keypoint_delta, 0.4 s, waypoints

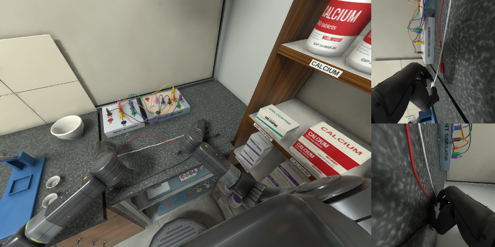R 111 569 454, 69 66 28, -31 -7 95, 2, tips 17 35 106, 18 59 108, 6 45 63, -10 42 56, -22 41 51. L -355 537 294, -73 68 4, 1 8 -100, 2, tips 18 -34 106, 19 -58 108, 6 -45 63, -11 -43 56, -22 -42 51. Base. Camera 571, 0 74 67, 100 0 0

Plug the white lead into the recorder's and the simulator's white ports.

R501498499501501496498501504t501497500i500503500m500500500r500500500l501500501 L494502498495496506496496497t501496498i501505498m500500500r500500500l500500500 B500500500
